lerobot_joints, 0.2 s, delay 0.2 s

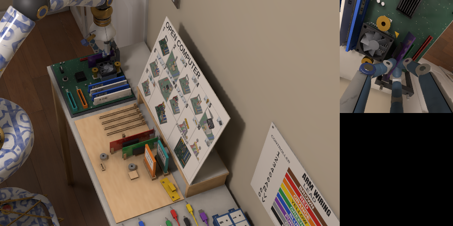R joints -24 46 6 80 -6 55 -58, 549 250 79, 0 -1 -100, 1 100 -1, 0, tips 0 -8 146, 5 4 146, -5 4 146. Torso joints 523. Base. Camera 121 -1083 1516, 29 55 -78, 91 -40 6
{"j1.pos": -23.8, "j2.pos": 46.2, "j3.pos": 5.7, "j4.pos": 79.7, "j5.pos": -5.7, "j6.pos": 54.8, "j7.pos": -58.2, "grip.pos": 0, "thumb_x.pos": 0.0, "thumb_y.pos": -7.6, "thumb_z.pos": 146.2, "index_x.pos": 5.4, "index_y.pos": 4.1, "index_z.pos": 145.8, "middle_x.pos": -4.7, "middle_y.pos": 4.2, "middle_z.pos": 145.7, "t1.pos": 522.7, "forward.pos": 0.0, "left.pos": 0.0, "turn_left.pos": 0.0}

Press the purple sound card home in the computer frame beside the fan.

{"j1.pos": -23.8, "j2.pos": 47.3, "j3.pos": 5.6, "j4.pos": 79.6, "j5.pos": -5.8, "j6.pos": 53.9, "j7.pos": -58.2, "grip.pos": 33, "thumb_x.pos": 0.0, "thumb_y.pos": 23.9, "thumb_z.pos": 121.7, "index_x.pos": -30.6, "index_y.pos": -17.9, "index_z.pos": 106.8, "middle_x.pos": 30.3, "middle_y.pos": -17.3, "middle_z.pos": 107.6, "t1.pos": 522.5, "forward.pos": 0.1, "left.pos": -0.1, "turn_left.pos": 0.0}
